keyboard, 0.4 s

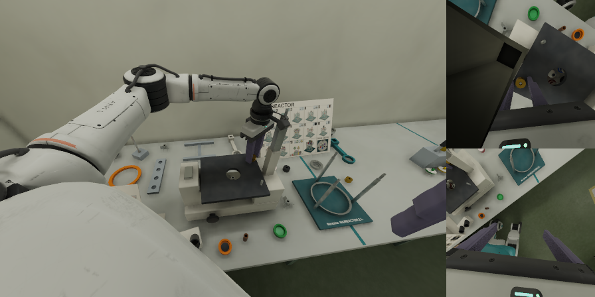R 288 200 36, 0 100 0, 81 0 -59, 128. L 117 418 415, 0 100 0, -72 0 -69, 38. Base. Head 36 42. Camera 1361, 0 67 74, 100 0 0

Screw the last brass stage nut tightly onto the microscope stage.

L> r10
